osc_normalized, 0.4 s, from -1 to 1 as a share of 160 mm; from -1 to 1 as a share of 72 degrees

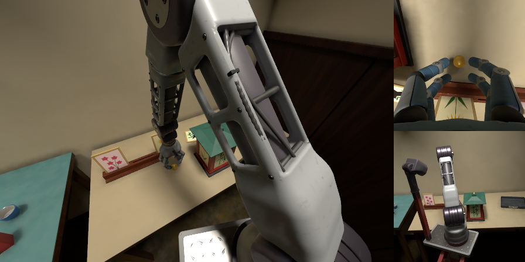R 681 234 831, 0 0 -100, -46 89 0, 35, tips 18 -25 147, 18 25 147, -18 26 147, -18 -25 146. Base. Head -9 43. Camera 286 177 1402, 72 -12 -69, -16 -99 0

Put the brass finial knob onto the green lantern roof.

[0.013, -0.002, -0.154, 0.000, 0.000, 0.000, 0.52, 0.002, 0.027, -0.001, 0.000, -0.021, 0.000, 0.000, -0.021, 0.000, 0.000, 0.019, -0.005, 0.000, 0.000, 0.000, 0.000, 0.000]
